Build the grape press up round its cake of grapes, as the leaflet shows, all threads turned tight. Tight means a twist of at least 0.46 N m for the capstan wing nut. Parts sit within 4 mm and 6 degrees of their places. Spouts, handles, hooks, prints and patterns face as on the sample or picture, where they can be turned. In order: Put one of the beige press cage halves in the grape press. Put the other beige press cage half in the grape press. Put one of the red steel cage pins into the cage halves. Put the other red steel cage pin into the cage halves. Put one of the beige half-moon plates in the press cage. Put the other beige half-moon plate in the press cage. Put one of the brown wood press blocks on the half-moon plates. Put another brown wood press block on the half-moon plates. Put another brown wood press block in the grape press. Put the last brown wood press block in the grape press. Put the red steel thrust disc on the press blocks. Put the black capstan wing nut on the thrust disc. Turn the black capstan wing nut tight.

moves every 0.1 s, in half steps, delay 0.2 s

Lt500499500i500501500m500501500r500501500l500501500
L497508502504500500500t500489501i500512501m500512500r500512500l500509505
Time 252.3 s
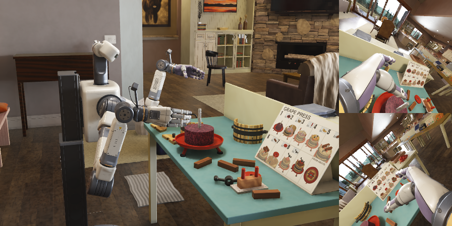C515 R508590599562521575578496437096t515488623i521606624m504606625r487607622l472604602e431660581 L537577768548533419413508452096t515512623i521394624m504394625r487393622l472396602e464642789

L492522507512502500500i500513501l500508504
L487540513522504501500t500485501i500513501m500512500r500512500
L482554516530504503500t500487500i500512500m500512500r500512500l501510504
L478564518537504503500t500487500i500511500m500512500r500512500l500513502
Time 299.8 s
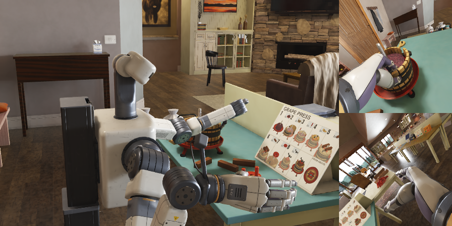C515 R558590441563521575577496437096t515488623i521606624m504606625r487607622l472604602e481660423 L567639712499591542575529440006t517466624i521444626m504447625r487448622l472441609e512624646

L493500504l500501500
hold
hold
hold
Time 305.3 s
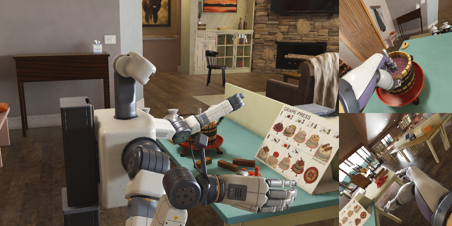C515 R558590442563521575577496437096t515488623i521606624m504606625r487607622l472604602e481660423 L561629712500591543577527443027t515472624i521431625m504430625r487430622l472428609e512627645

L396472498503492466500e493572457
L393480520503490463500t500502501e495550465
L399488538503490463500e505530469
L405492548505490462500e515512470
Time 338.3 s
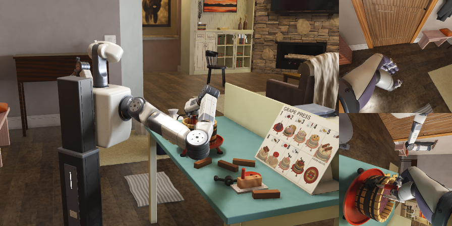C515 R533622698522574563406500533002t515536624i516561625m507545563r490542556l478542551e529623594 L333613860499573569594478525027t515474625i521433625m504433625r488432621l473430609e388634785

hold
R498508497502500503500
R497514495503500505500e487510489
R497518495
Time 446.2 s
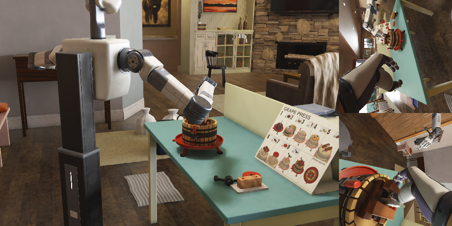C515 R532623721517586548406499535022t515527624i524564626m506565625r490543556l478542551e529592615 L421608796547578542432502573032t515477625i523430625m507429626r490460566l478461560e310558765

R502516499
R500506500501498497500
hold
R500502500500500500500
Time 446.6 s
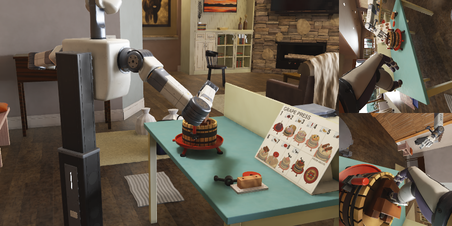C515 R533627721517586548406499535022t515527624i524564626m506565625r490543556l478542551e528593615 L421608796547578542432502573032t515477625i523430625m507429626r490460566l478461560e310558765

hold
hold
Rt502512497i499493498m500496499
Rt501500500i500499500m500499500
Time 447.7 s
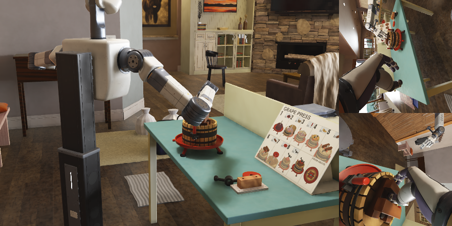C515 R533627721517586548406499535032t515522625i524570626m506570625r490542557l478542551e528593614 L421608796547578542432502573032t515477625i523430625m507429626r490460566l478461560e310558765

R500472496r500499505l501498505
R503456486500504500500r500499505l500500503
R510448470500510500500
R524456451502520499500r500500502l500500502
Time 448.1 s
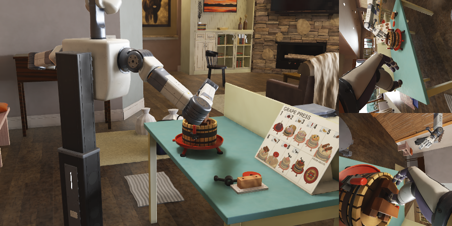C515 R533623719517586548407499536032t515523625i524571626m506570625r490540563l478540557e529591613 L421608796547578542432502573032t515477625i523430625m507429626r490460566l478461560e310558765

R540480434503530498500r500500501e457492433
R551502422503538498500i500499499r500500501
R556514419503542498500
R558518418504542495500
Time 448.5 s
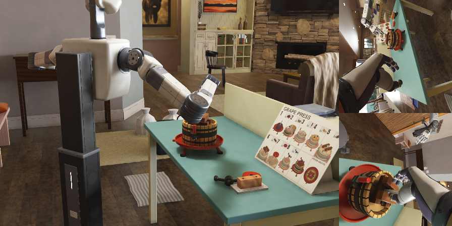C515 R540617707527585546415499552032t515523625i524570626m506570625r490540565l478540559e522588601 L421608796547578542432502573032t515477625i523430625m507429626r490460566l478461560e310558765

R557518421504542495500
R557522421502542496500
R557526421502542496500
R557532421501542495500
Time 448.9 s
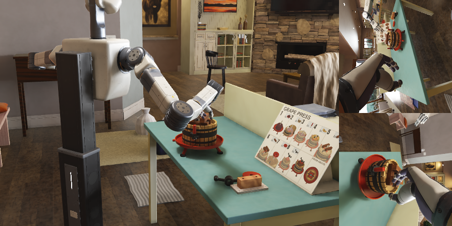C515 R553621691541583538434499575031t515523625i524570625m506570625r490540566l478540559e506593591 L421608796547578542432502573032t515477625i523430625m507429626r490460566l478461560e310558765

R559538420501542495500
R557542421500542496500
R557546421500542496500
R557550424501542495500
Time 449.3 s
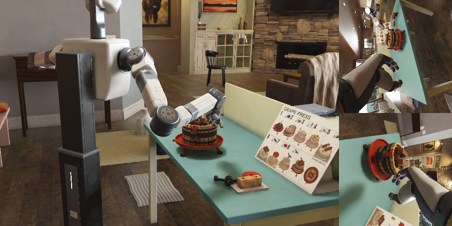C515 R565628674553581525458499591031t515523625i524570625m506570625r490540566l478540559e493597587 L421608796547578542432502573032t515477625i523430625m507429626r490460566l478461560e310558765

R557554424501542495500
R557558424500540496500
R558562423500542496500
R559566424500542496500
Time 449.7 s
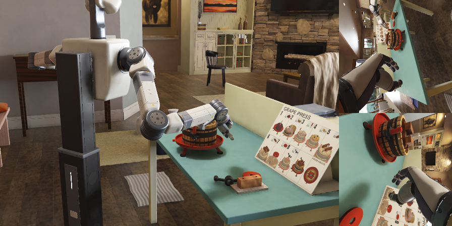C515 R577639658560579509486499599031t515523625i524570625m506570625r490540566l478540559e484601588 L421608796547578542432502573032t515477625i523430625m507429626r490460566l478461560e310558765

R559568424499542494500
R555572432499536494500
R547576446500528496500
R535572465499518498500
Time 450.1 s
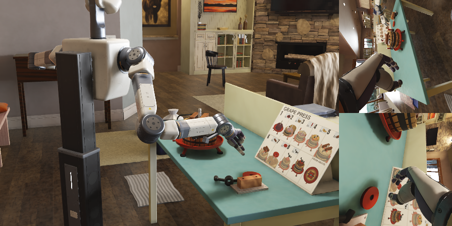C515 R588652642563577492513499599031t515523625i524570625m506570625r490540566l478540559e482607593 L421608796547578542432502573032t515477625i523430625m507429626r490460566l478461560e310558765

R523560484499510498500
R511538496
R504518500
hold
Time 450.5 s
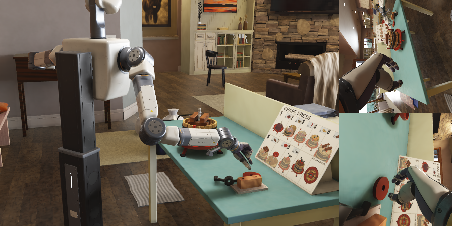C515 R594664637563577486522499598031t515523625i524570625m506570625r490540566l478540559e484610598 L421608796547578542432502573032t515477625i523430625m507429626r490460566l478461560e310558765

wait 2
Rt500499500i499502501
Rt500492501i498511502m499493496
Rt500479502i496523502m499478478
Rt500470500i496530499m499474459
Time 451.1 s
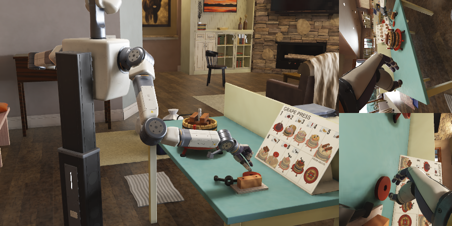C515 R594665637563577486522500598032t515523625i524571626m506570625r490540566l478540559e484610598 L421608796547578542432502573032t515477625i523430625m507429626r490460566l478461560e310558765

Rt500473497i495524497m499482460
Rm500494475
Ri495505498m501500487
Rm501501494
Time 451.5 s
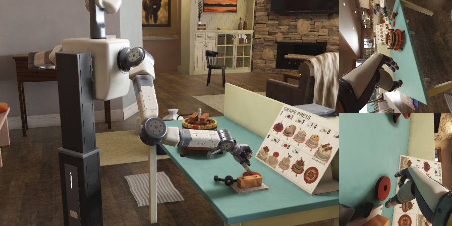C515 R594665637563577486522500598065t515492624i519603625m505543583r490540566l478540559e484610598 L421608796547578542432502573032t515477625i523430625m507429626r490460566l478461560e310558765

hold
hold
R502508499
R504520500
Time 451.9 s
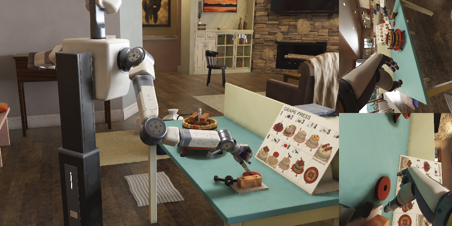C515 R594665637563577486522500598071t515488623i515606624m506544574r490540566l478540559e484610598 L421608796547578542432502573032t515477625i523430625m507429626r490460566l478461560e310558765

R509532499
R511540498e512512521
R511540498500498500500e512512521
R506534499
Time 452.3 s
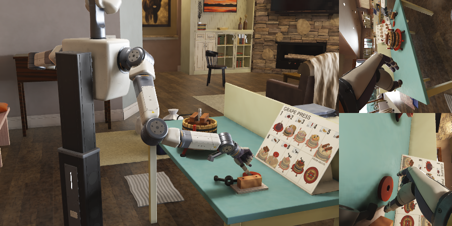C515 R595670637563577486522500598071t515488623i515606624m506544574r490540566l478540559e486611600 L421608796547578542432502573032t515477625i523430625m507429626r490460566l478461560e310558765

R504520500
hold
R501504497
Rt501498499
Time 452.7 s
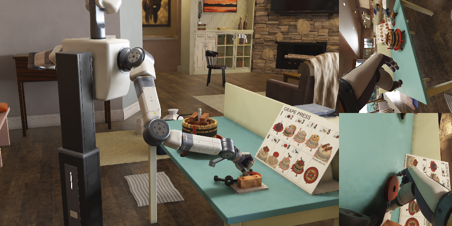C515 R596675637563577487521500598070t514489623i515606624m506544574r490540566l478540559e487613603 L421608796547578542432502573032t515477625i523430625m507429626r490460566l478461560e310558765

hold
hold
Rt500496499
hold
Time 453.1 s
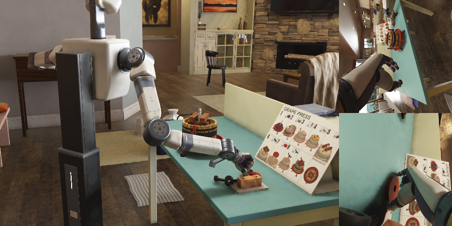C515 R596675637563577487521500598070t515490623i515606624m506544574r490540566l478540559e487613603 L421608796547578542432502573032t515477625i523430625m507429626r490460566l478461560e310558765

hold
Rt500496498
Rt500507501i500495501
Rt499508501
Rt499509501i500495501
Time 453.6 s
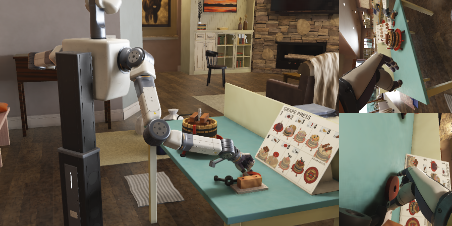C515 R596675637563577487521500598070t516489623i515605624m506544574r490540566l478540559e487613603 L421608796547578542432502573032t515477625i523430625m507429626r490460566l478461560e310558765

Rt500506500i500493500
Rt500505500i500493501
Rt501500500i500494500
Rt500506501i500495501
